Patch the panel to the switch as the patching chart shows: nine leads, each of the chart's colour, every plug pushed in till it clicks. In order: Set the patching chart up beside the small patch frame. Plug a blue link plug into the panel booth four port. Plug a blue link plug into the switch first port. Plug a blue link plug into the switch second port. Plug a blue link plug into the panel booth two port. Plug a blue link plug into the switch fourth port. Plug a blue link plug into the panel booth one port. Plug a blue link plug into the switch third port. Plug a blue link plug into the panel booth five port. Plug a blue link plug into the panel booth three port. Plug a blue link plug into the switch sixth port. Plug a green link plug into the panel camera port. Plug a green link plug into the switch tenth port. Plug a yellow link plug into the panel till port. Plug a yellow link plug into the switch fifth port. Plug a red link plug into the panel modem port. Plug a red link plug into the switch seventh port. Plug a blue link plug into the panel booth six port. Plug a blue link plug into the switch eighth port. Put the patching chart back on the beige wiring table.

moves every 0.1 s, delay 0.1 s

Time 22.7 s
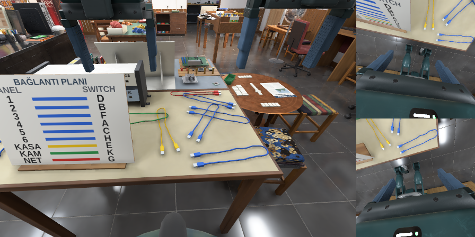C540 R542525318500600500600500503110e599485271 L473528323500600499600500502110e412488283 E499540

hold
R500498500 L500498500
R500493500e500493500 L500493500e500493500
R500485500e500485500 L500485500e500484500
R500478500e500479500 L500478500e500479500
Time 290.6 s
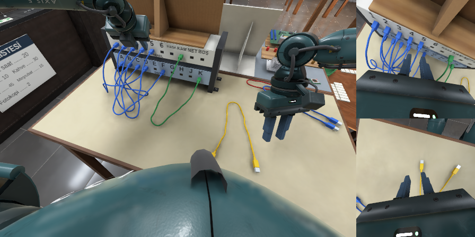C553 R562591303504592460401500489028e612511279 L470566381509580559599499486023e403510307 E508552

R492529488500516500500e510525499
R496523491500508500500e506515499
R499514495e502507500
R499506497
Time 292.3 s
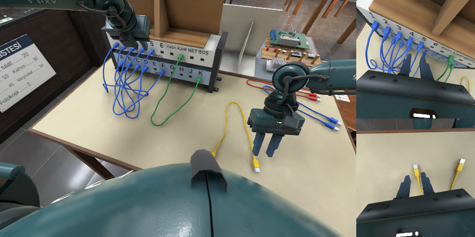C553 R560603299496591458400500509028e615521279 L470566381509580559599499486023e404510307 E508552

R500515499487501501500
R500518497490500501500
R500519495495500501500
R500515495498500500500
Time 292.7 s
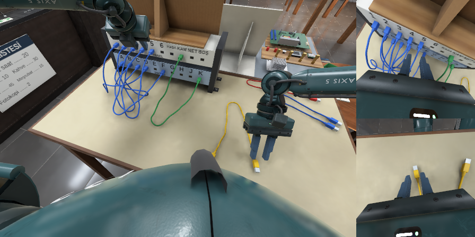C553 R559609298494582443400500510025e612527284 L470566381509580559599499486023e404510307 E508552

R500510496
R500506498
hold
R500502499500500500475
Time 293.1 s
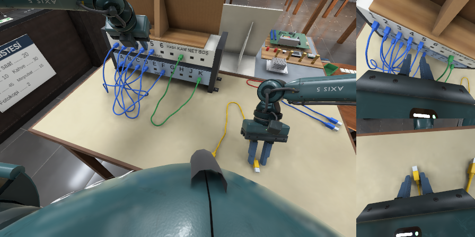C553 R559613297494581442400500510025e611530285 L470566381509580559599499486023e404510307 E508552

hold
hold
hold
hold
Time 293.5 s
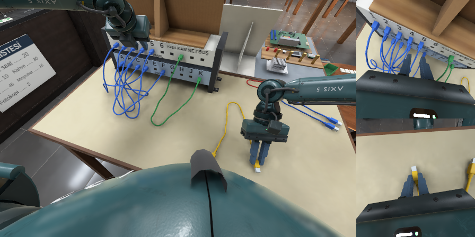C553 R559613297494581442400500510013e611530285 L470566381509580559599499486023e404510307 E508552

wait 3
R509497500 L506500493499492500503
R518492501e513501487 L513500486499483500505
R526485502e518499481 L522500478498475501500
R530482503 L525502473497470501500
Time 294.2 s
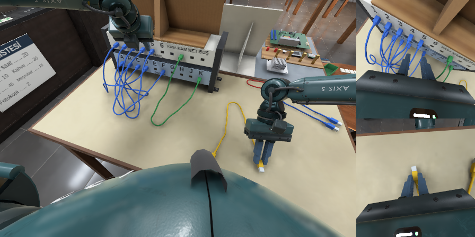C553 R563612297494581442400500510013e614529283 L472566378503581559600499497028e407508309 E508552

R527483504 L526505470497467500500
R521487503 L525509469497466499500
R514491501 L526512469498466498500
R509495501 L526512469498467498500e549501509
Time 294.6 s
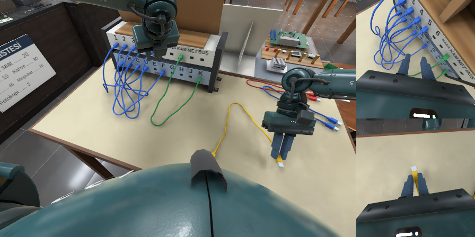C553 R574605298494581442401500510013e619528276 L482568366477583550591500542028e427504315 E508552

L526513469498467498500e548504507
R501499500 L526513469498467498500e544508505
L526513469498466497500e540511503
L526513469498467497500
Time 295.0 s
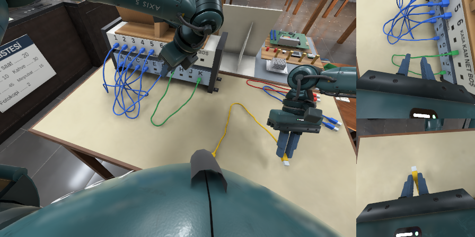C553 R576604298494581442400500510013e620527275 L493573353458585532561500579028e446505318 E508552

L527513468499467497500
L527513468500467497500
L527513468500467497500
L528514468500466497500
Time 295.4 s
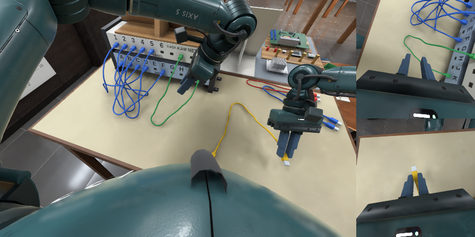C553 R576604298494581442400500510013e620527275 L504578340452587508517500599028e460511318 E508552

L528515468500466497500
L529516468500466497500
L529517468501467497500
L529518469502467497500
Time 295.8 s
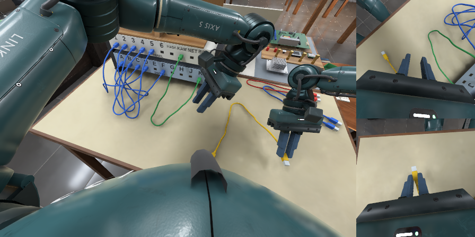C553 R576604298494581442400500510013e620527275 L514583328455589488474500596028e469518318 E508552

L529519468502467497500e508509499
L527520469501468497500e506509500
L519524473501475498500e503510501
L511527479501483499500e500510501
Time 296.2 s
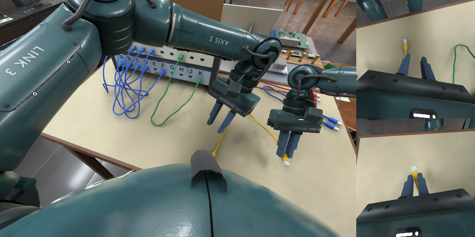C553 R576604298494581442400500510013e620527275 L528592313470591470428500570028e473522317 E508552

L503523487501492499500
L499514494
L498506498
hold
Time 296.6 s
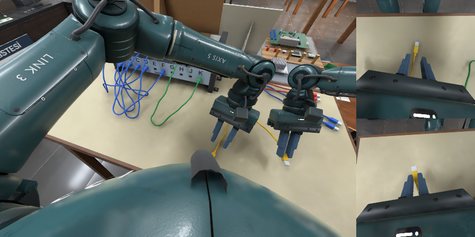C553 R576604298494581442400500510013e620527275 L530601307476591467418500558028e473526318 E508552

hold
L500500501
hold
hold
L499503499496500502500
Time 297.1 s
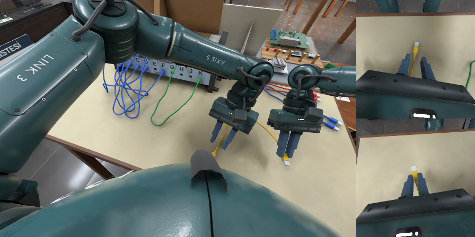C553 R576604298494581442400500510013e620527275 L530602306476591467418500558028e473526318 E508552

L498506497492499505500
L497508495489499507500
L497509494487499509500
L496510494486499509500
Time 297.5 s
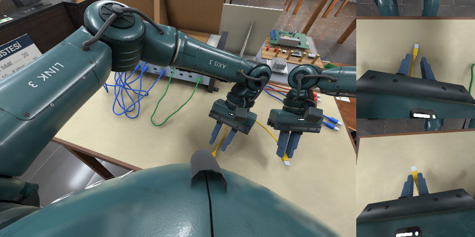C553 R576604298494581442400500510013e620527275 L529604305471586458418500557028e476531317 E508552

L496511494487499509500
L496514494491500507500
L496516493495500504500
L496515495
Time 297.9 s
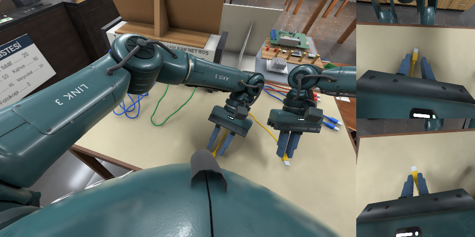C553 R576604298494581442400500510013e620527275 L528608303462573443417500556028e482541314 E508552

L497511497
L499506498500500500500
L499504498500500500472
hold
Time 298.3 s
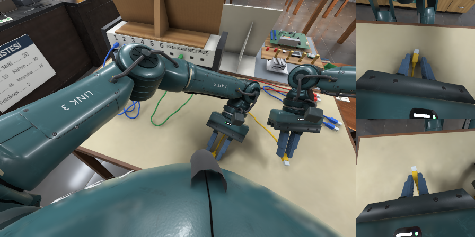C553 R576604298494581442400500510013e620527275 L527612302461572442417500556028e482544314 E508552

hold
L500504498
hold
hold
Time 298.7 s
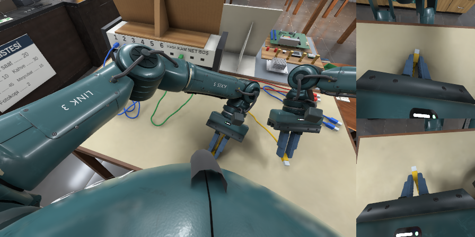C553 R576604298494581442400500510013e620527275 L526612302461572442417500556013e482544314 E508552

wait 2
L501490498
L500475499500501499500
L496460506500506500500
L492456512500512500500
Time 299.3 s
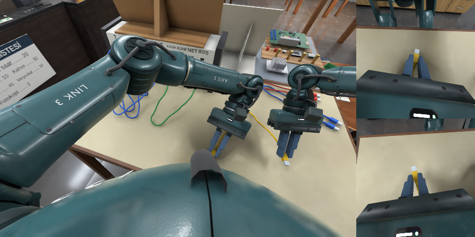C553 R576604298494581442400500510013e620527275 L526605302461572443418500557013e480541315 E508552

L488465517500519500500
L484478521500524501500
L483486523499526501500
L483488524500526501500
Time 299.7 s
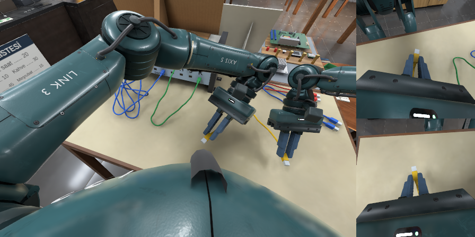C553 R576604298494581442400500510013e620527275 L521593309446572456438500578013e481532315 E508552

L483488525500526500500
L484489524500525500500
L484489524500525500500
L484489525501526501500
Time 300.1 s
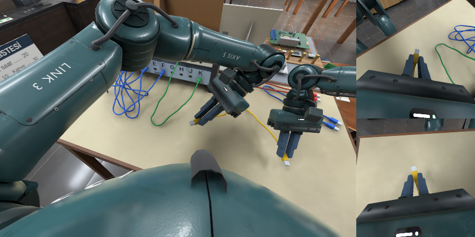C553 R576604298494581442400500510013e620527275 L514588320434572479471501596013e481527314 E508552

L485489524500526500500
R500498500 L485489524500526500500e488480502
R498488502500497500500 L485489524500525500500e485479502
R495478505500493500500 L485489525500526500500e484477501
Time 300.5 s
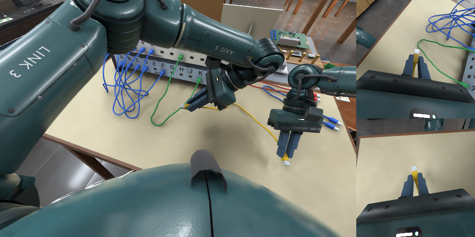C553 R576603298495581442400500510013e620527275 L507583330431572505508501600013e477520315 E508552

R490477510500486500500 L485489525500526500500e483472498
R485483514500479500500 L485489524501525500500e481471497
R483489516500475500500 L485489524500525500500
R482491518500474500500 L485489524500525500500
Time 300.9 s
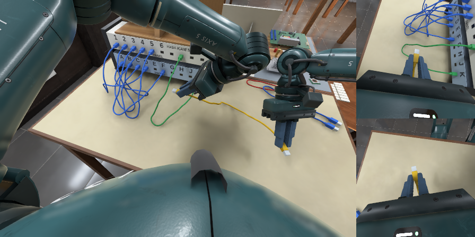C553 R571595303508581442401500486013e615523280 L501579340437572530544500590013e470509315 E508552

R482492518500474500500 L485489524500526500500
R482492518500474500500 L486489523500526500500e464488502
R482492517500474500500 L486489523500525500500e462490501
R482492518500474500500 L486489524500525500500e460491499
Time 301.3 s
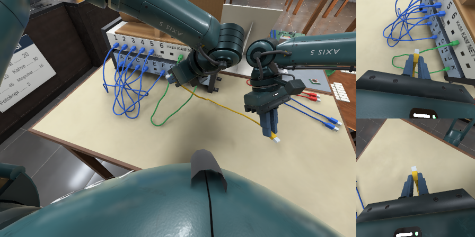C553 R563591310529581449413500450013e603521291 L495574350453572551574500567013e456502315 E508552

R482491519500474499500 L486489524501526500500
R481491519500474500500e468486513 L486490523500526500500
R481491519500474500500e467480510 L485490523500525500500
R482491518500475500500e471485508 L485491523500525500500
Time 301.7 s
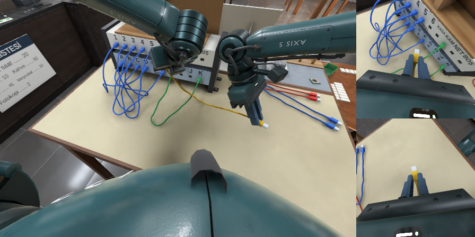C553 R555588318546581464439500421013e590517297 L489570360475572565594500535013e439498314 E508552

R482492519501475500500 L486494523501526500500
R481492519501474500500 L486498522500526500500
R480491519500474500500 L485503522500525500500
R480491519500474500500 L486509522500525499500e459522492
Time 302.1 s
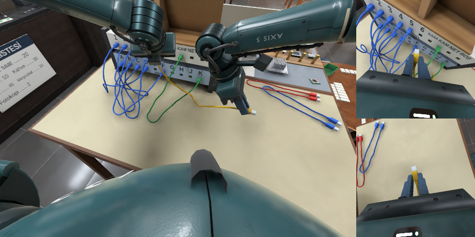C553 R548584326556581484472500404013e580513300 L483568370501572569600500499013e419500311 E508552

R481492519500474500500 L488521520500523499500e464534497
R481492519500474500500 L489531517500519500500e473536500
R481492519500475500500 L493537511501511500500e488529504
R480492519500474500500 L497539506501505500500
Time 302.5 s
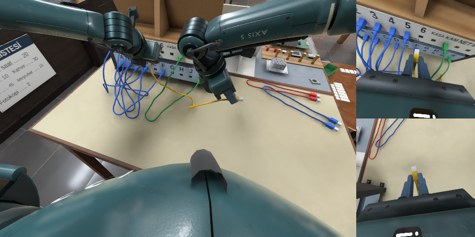C553 R539581334559581506510500400013e573510301 L479578378522572566595499469013e405511309 E508552

R480492518500474500500 L496538506
R479492518500474500500 L492534509
R479491519501475500500 L487527513e496521502
R480491519501474500500 L484521516e494520500
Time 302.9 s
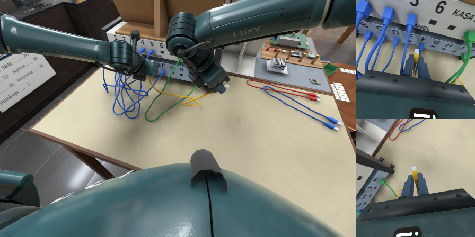C553 R531577341552581527546500411013e569508301 L476593381524571566594499467013e405521312 E508552

R479492518500474500500 L488514515e498514501
R479492518500474500500 L495509512
R479492518500474500500 L500504507
R479491518500475500500
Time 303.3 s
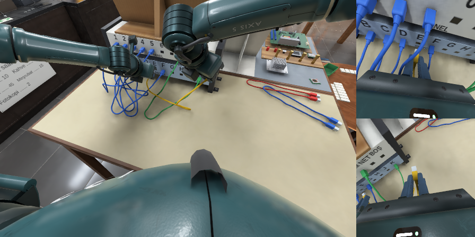C553 R522573349539581545575500434013e568506300 L473598387524571566594499467013e404527312 E508552

R480492517500477501500
R483493514501480501500
R489496509501485501500
R494498505500491500500
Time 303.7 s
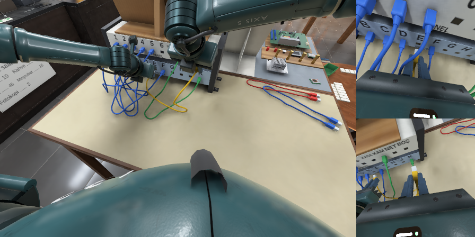C553 R514570356522580555592501461013e570505300 L473598387524571566594499467013e404527312 E508552

R497499503
hold
hold
hold
L502499505
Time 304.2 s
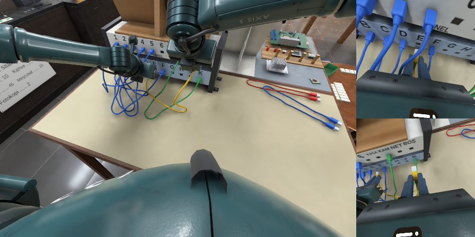C553 R513570357519580556594501466013e571506300 L473598387524571566594499467013e404527313 E508552

L504498510500501500500
L505498511
L504499510
L503500508
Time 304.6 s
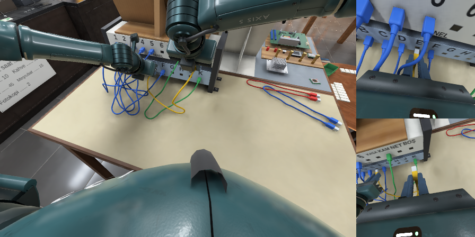C553 R513570357519580556594501466013e571506300 L474598390524571566594499466013e406526314 E508552

L503500507
hold
hold
L501500503
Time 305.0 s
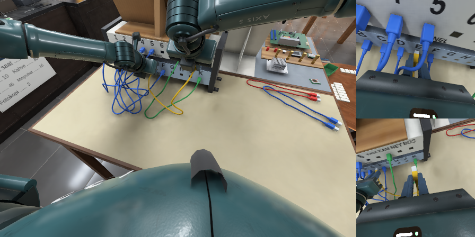C553 R513570357519580556594501466013e571506300 L475598393524571566594499467013e408527315 E508552

hold
hold
L502500504
L502500506
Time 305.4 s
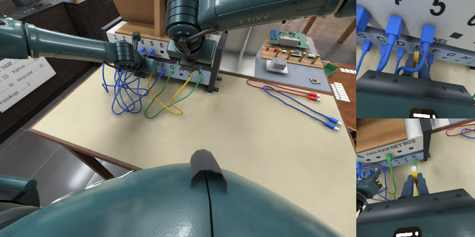C553 R513570357519580556594501466013e571506300 L475598393524571566594499467013e408527315 E508552

L503500508
L503500510
L503500510
hold
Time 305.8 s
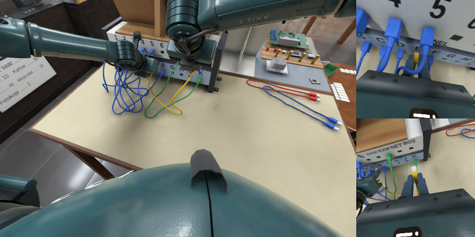C552 R513570357519580556594501466013e571506300 L475598395524572565594499467013e410527316 E508552

L502500506
L502500505
L501500502
L500500499
L499500497
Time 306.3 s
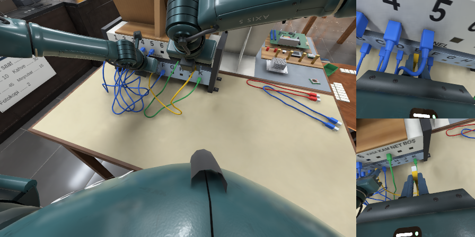C553 R513570357519580556594501466013e571506300 L475598395524571566594499467013e410527316 E508552

L499500496
L500500497
L500500498
hold
hold
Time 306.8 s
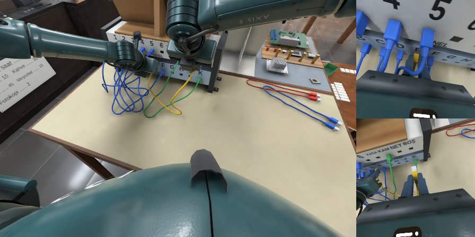C553 R513570357519581556594501466013e571506300 L475598394524571566594499467013e409527315 E508552

L499501497501500499500
L499501495503500499500
hold
L499501496
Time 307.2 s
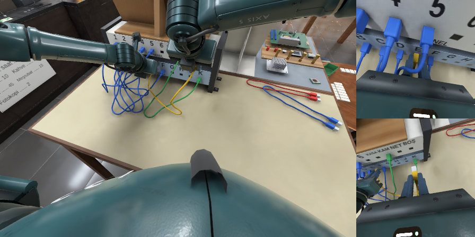C553 R513570357519581556594501466013e571506300 L475598394524569569594500467013e408528315 E508552

L500501500
L502501503
L503501507
L503501510
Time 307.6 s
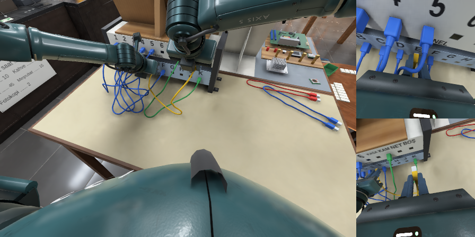C552 R513570357519580556594501466013e571506300 L475598395524569568594500467013e409528316 E508552

L503501510
hold
hold
hold
L501501505
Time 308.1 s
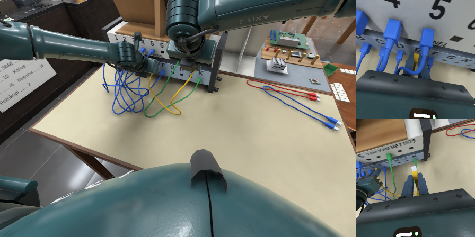C552 R513570357519580556594501466013e571506301 L475598395524570567594499467013e410528316 E508552

L500501501
L500501499
L500501498
L500501499
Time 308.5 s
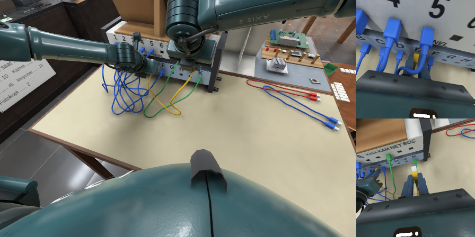C553 R513570357519581556594501466013e571506300 L475598395524569568594500467013e409528315 E508552

L501501500
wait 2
L500501500
hold
L500501500500500499510
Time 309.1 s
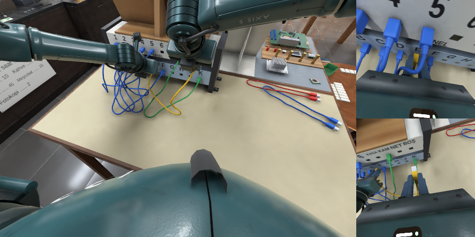C553 R513570357519580556594501466013e571506300 L475598395524569568594500467013e409529315 E508552

L500501500500500499506
hold
hold
L500499499
L499492492
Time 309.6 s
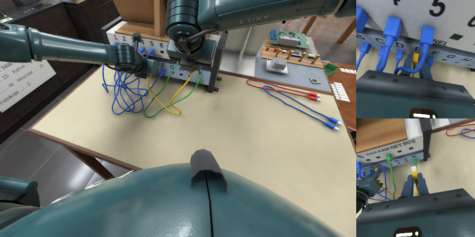C553 R513570357519580556594501466013e571506300 L475598394525569568594499467019e408529315 E508552

L500485484
L508479476e491486493
L516475471e496483495
L516468472
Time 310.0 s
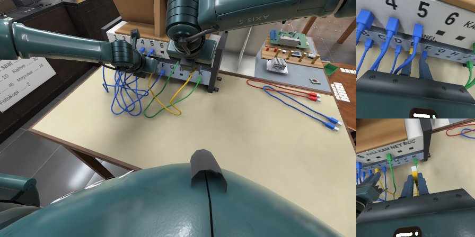C553 R513570357519580556594501466013e571506300 L477592387525569568594499467019e405526313 E508552

L509461475500500500504
L500454480499500500500
R499499501 L491453483498499501504
R492493505 L476458485494495502500
